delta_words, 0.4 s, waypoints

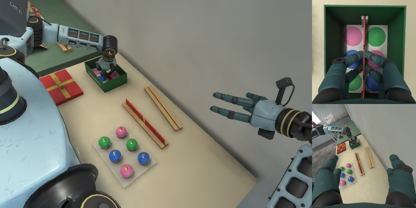R 244 388 361, -45 46 77, 89 30 35, 112, tips 19 -66 131, 19 66 131, -19 66 131, -19 -66 131. L -218 706 831, -24 93 28, 77 0 64, 0, tips 19 7 130, 19 -7 130, -19 -7 130, -19 7 130. Base. Camera 743, 6 75 66, 100 -7 0

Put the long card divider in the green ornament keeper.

R right 0 L down 1 open 12t500508500i500492500m500492500r500508500 B500500500
